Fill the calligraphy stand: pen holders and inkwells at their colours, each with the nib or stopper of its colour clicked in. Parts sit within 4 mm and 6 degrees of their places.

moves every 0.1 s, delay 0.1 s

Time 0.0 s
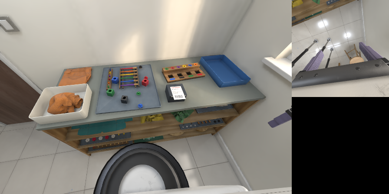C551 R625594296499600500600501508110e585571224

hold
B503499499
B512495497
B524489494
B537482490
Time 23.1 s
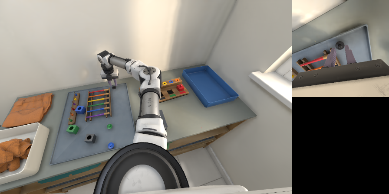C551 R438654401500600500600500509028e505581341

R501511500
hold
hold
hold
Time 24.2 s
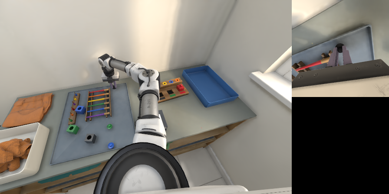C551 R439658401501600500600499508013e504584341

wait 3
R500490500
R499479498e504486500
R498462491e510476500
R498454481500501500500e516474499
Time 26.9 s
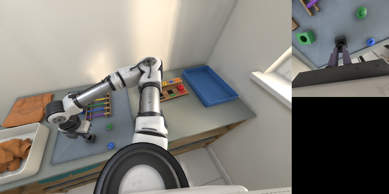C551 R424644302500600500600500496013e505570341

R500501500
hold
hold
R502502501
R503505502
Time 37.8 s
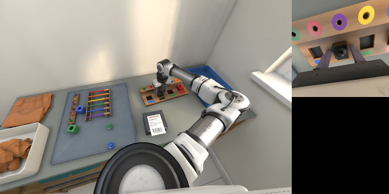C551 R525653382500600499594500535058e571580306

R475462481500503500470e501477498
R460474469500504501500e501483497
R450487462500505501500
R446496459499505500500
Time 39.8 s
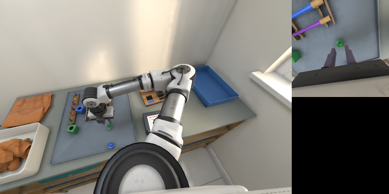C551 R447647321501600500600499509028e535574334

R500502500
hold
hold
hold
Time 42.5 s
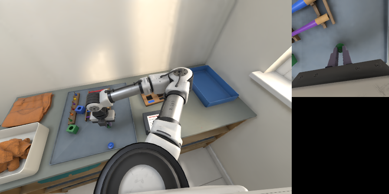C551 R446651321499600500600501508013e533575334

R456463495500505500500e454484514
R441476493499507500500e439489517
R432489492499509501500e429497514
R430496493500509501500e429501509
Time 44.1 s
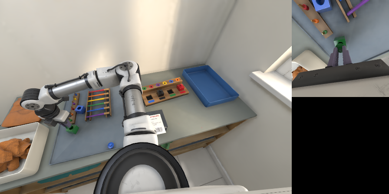C551 R396642315499600500599501487013e483574339

R500509500
R500509500
R500509500
R500510500
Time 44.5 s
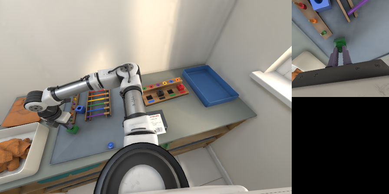C551 R396646315498600500599502487013e483576340

R500510500
R500511500
R500513500
R500515500
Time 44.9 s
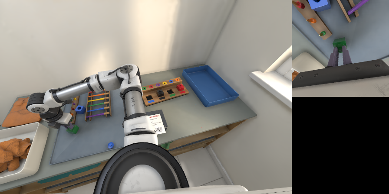C551 R395648316498600500599502487014e483578340

R500516501
hold
R500509500
R500504500
R500499500e500495500
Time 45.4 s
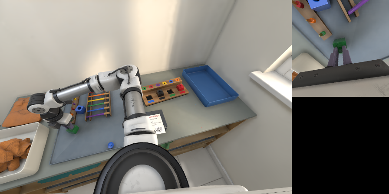C551 R395649315498600500599502487014e482579340

R500495500
R500494500
hold
hold
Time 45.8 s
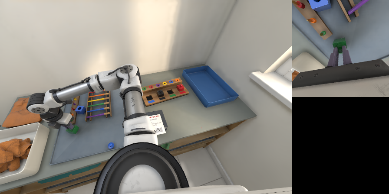C551 R396649315498600500599502487013e483578340

hold
R500502500
R500504500
hold
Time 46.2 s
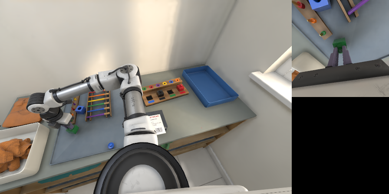C551 R396649315498600500599502487013e483578340

R500502500500500500540
R500501500500500500540
R500500500500500500540
R500500500500500500540
R500500500500500500540
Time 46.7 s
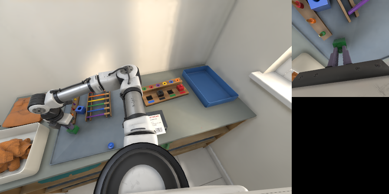C551 R396650315498600500599502487013e483579339

R500500500500500500540
R500500500500500500540
R500500500500500500532
hold
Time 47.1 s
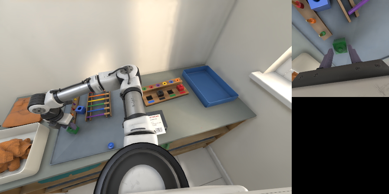C551 R396650315498600500599502487052e483579339

hold
R500501500
R501508500500500499500
R501516501500501498500
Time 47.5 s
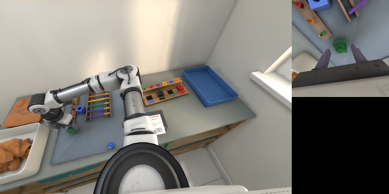C551 R396650315498600500599502487062e483579340

R500517500
R499512501
R500506500
hold
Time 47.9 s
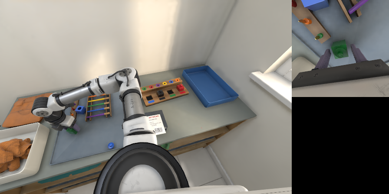C551 R396656315500600500599500486062e482582339

hold
R500500500500500500460
R500500500500500500460
R500500500500500500460
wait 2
R500500500500500500460
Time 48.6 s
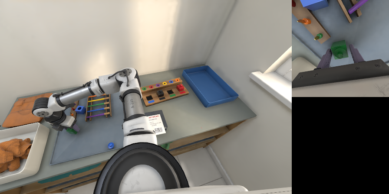C551 R396656315500600500599500486047e482582339

R500500500500500500490
R500500500500500500490
R500500500500500500490
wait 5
R500490500
R502478501e502485501
R508462504500499500500
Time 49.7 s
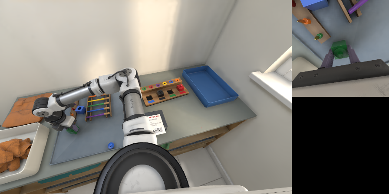C551 R396655315500600500599500486040e482582339

R517453508500498500500
R532454516500497500500
R546465523500496499500e552480503
R557481528500495499500e561486500
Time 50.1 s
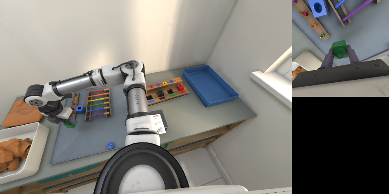C551 R402638319499600500599501488040e490572340

R562492530500494499500e566493496
R563499531500494499500e567498491
R563499531500494499500e566498486
R563500531500494499500e562502482
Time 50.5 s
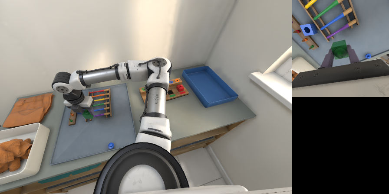C551 R429633332500600500600500497040e522569338

R563499531500494499500e560501478
R562500531500495500500e557500474
R563500531500495500500e553500471
R563500531500494499500e548500470
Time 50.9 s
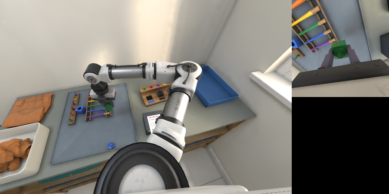C551 R454633344499600500600501505040e546570327

R563500530500494499500e542503470
R563500530500494499500e537501470
R563499531500495499500e534501470
R563500531501494499500e528500472
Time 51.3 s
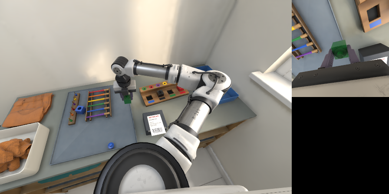C551 R476633355499600500599501512040e559571318

R562500530501494499500e524501474
R563500530500494499500e520502477
R563499531500494500500e517502479
R563499531500494500500e513501483
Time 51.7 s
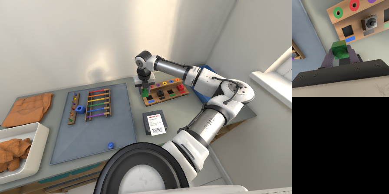C551 R504633369500600500598500521040e570571306

R562500530500494499500e509502488
R562502530500495499500e506503492
R561508529500495499500e503505496
R554519526501495499500
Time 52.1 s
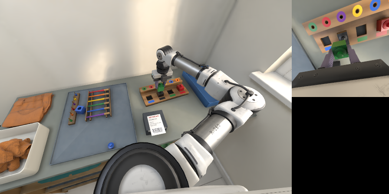C551 R529634381499600499596501529040e573573302

R543527522501496499500
R527530514500497499500
R513526508
R503517503
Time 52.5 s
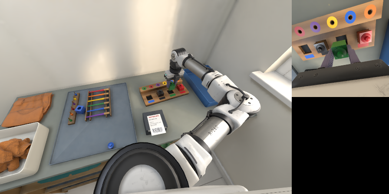C551 R544642388500600500594500533040e573577303

R500510501
R499504500
R499502500
hold
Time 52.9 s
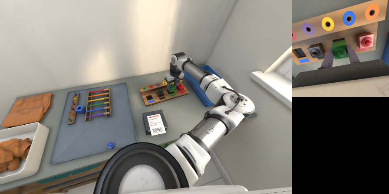C551 R545647389500600500594500534040e572580303

hold
hold
R499503500500500501500e500499500
R498506501
R499508501501500501500
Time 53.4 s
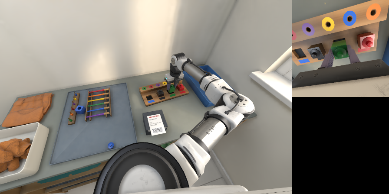C551 R545649389499600500594501534040e572581304

R500508500
R501509499
R500510500
R500510500
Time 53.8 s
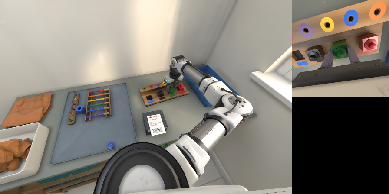C551 R545653389499600501594501534040e572583303

R500508500
R500504500
hold
hold
R500502500500500500518
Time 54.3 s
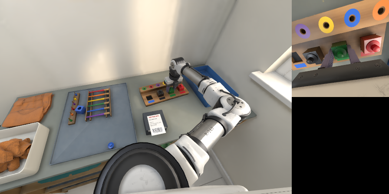C551 R545654389499600500594501534040e572584303

hold
hold
hold
hold
hold
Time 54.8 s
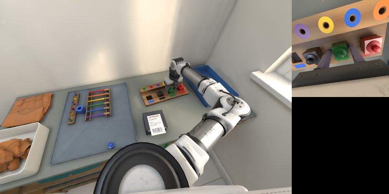C551 R544655389499600500594501534058e572584303

R500494500
R500484500
R496471496500497500500e503483497
R489459488500490500500e507475493
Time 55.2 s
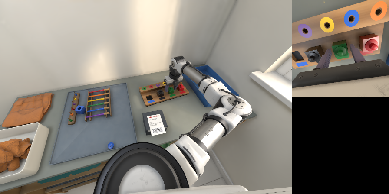C551 R544650388499600500594501535058e573582303

R478458478501481500470
R468471468501472501500
R462482463502466501500
R460490460501464502500e509496484
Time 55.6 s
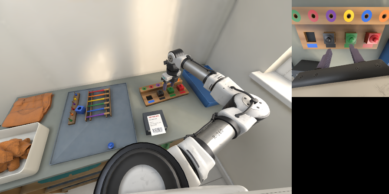C551 R533637377498600502576500565039e577575296

R459493459501464502500e509497484
R459495459501464502500e507499487
R459495459501464502500e504501492
R459497459500463502500e503505495
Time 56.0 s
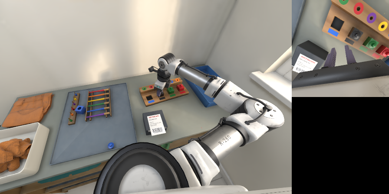C551 R517633361494600503536499593028e580574291

R459495459500464503500e501503498
R459497458499464503500e499504502
R459497458499464503500e498503505
R459498459499464502500
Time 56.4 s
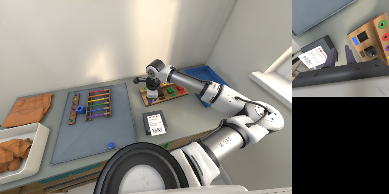C551 R503633346491600500493500600028e580576291

R460498459499464502500
R460500458498464502500
R460501458498464503500e486505523
R461502458498465502500
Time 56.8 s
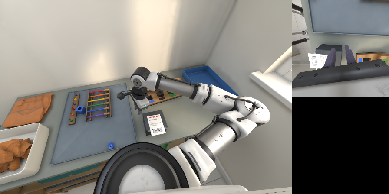C551 R485632328489599492441500581028e575578299

R461503458498465502500
R461504458497464502500
R461507459497464502500e463506540
R461509459497465501500
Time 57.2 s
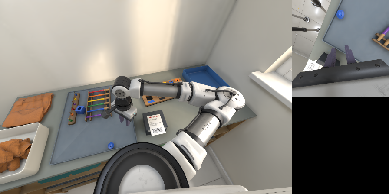C551 R470634311493599485409500542028e564580314

R463514459498466501500
R465519461498467501500
R472523469498473501500
R481523480498483500500
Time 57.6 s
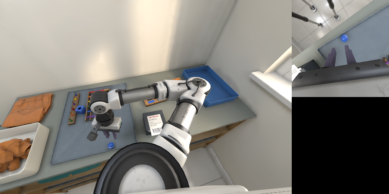C551 R456641296500598480400500499028e544585329

R491519491499492500500
R497513497
R499507500
R500504500
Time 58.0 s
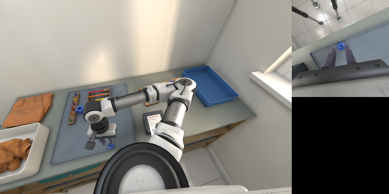C551 R454647293502598479400500492028e539588331

hold
hold
hold
R500507501e499499500
R500514501
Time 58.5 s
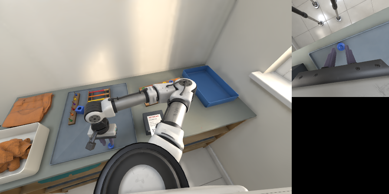C551 R454647293502598479400500492028e540589331

R500519501
R500519501500499500500
R500515501
R500509500
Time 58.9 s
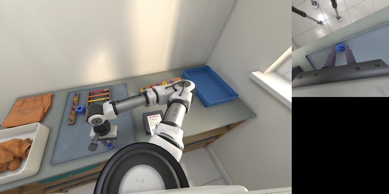C551 R454654294502598479400500491028e539591330

R500504500
hold
R500500500
R500500500500500500472
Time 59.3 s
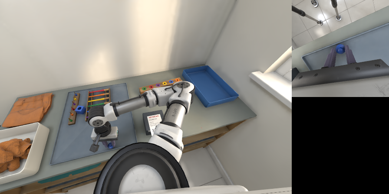C551 R454656294502598479400500491028e539592330

hold
R500500500
hold
hold
hold
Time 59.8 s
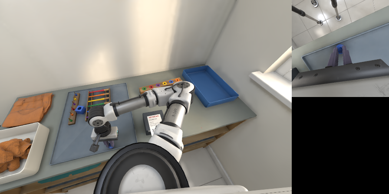C551 R454656294502598479400500491013e539592330

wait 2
R500491500
R498479501500502500500
R493464506500506500500
R486455512500512500500
R475457522500521500500e488478509
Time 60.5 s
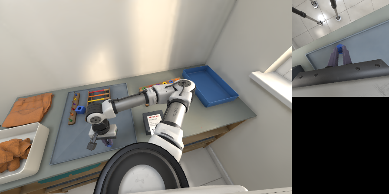C551 R452646295501598479400500496013e538587331

R465467530500529500500
R460481535499534500500
R459491536500535501500
R459497537500535501500e476497508
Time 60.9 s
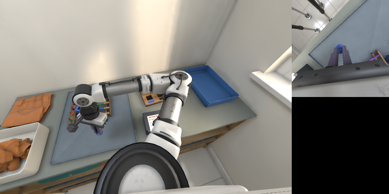C551 R441635305495598480404501530013e532582335

R459499537501534501500e475494509
R460500538501534501500e474494507
R460501538501535501500e473498507
R460498538500535501500e471495507
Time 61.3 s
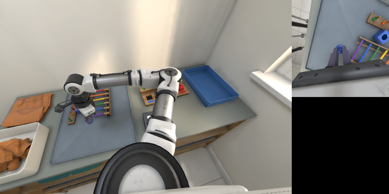C551 R422634322485598486433500574013e520580338

R460502537500535500500e468497506
R460501538501535500500
R461501537501534501500
R464507535501532501500e468498503
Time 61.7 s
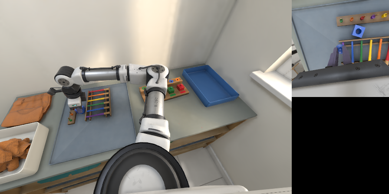C551 R408633335481598493470501595013e509578340

R468512532501529501500
R477516523501521500500
R487518513500512500500
R495515506500505500500
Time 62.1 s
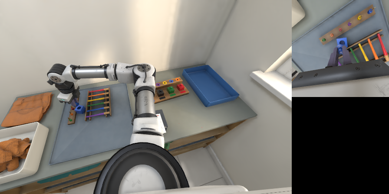C551 R396637347480598502509500600013e497578341

R498510503
hold
R500502500
hold
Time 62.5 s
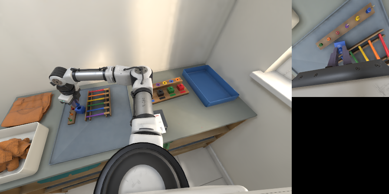C551 R394641349480598503513500599013e496581341

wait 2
R501504499
R501507498
R501510498
R501509499
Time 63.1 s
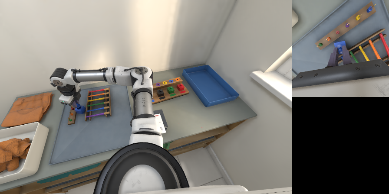C551 R394643348480598503513500599013e496582341

R501509500
R500509500
R500511500
R500512500
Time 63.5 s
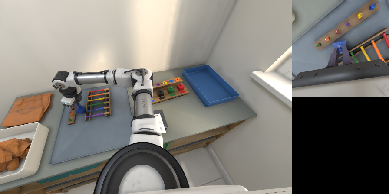C551 R394647348480598502513500599013e496584341

R500511500
R500514500
R500515501
hold
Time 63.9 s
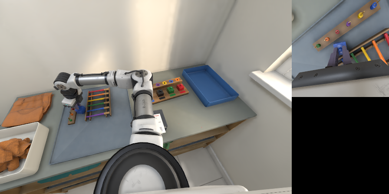C551 R394648349479598503513500599014e496586341

R501508500
R501502500e500497500
R501497500e498492501
R500494500e499493500
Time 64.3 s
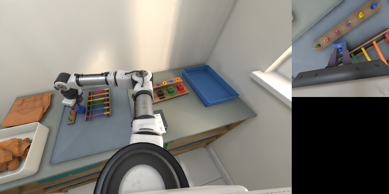C551 R394648348479598503513500599013e496585341

R500493500
hold
hold
hold
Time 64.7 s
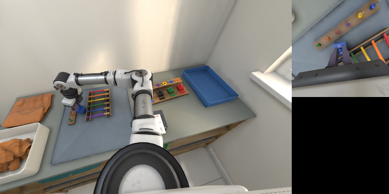C551 R394648348480598503513500599013e496585341

hold
hold
hold
R500499499
hold
